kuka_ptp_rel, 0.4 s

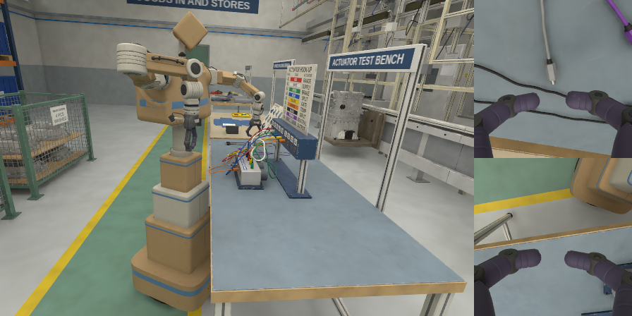R joints 114 61 -111 128 -83 9 48, 298 -361 240, -1 0 -100, -29 96 0, 22, tips 0 -20 130, 0 19 131. L joints 91 82 -123 82 -63 -1 139, 223 623 83, -11 9 -99, -67 -74 1, 25, tips 0 21 130, 0 -21 131. Torso joints 594. Base. Camera 842 -1214 550, -35 88 -32, 92 39 5

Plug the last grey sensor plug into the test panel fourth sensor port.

R: PTP_REL {A1 -0.02, A2 0.08, A3 -0.01, A4 0.13, A5 0.02, A6 -0.07, A7 0.06}
R: GRIP(22.2)
L: PTP_REL {A1 -9.14, A2 -4.31, A3 0.94, A4 -6.42, A5 7.26, A6 3.37, A7 4.37}
L: GRIP(25.0)
